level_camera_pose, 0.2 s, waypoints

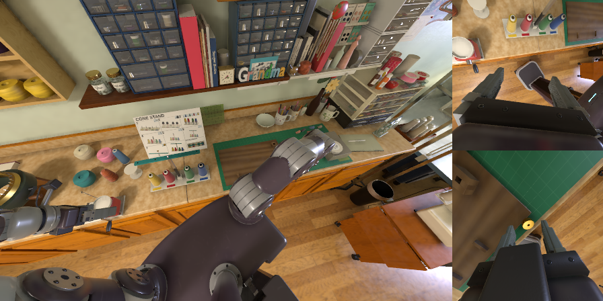R 428 878 431, 2 98 19, 91 6 -41, 55. L -435 546 119, 25 90 36, 97 -22 -12, 94. Base. Head -38 56. Camera 931, 0 83 56, 100 0 0
R607720358502598519591506459055 L391636280525590536597478488094 B500500500 E500500

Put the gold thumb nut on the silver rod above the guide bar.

R607721357499597525599505487055
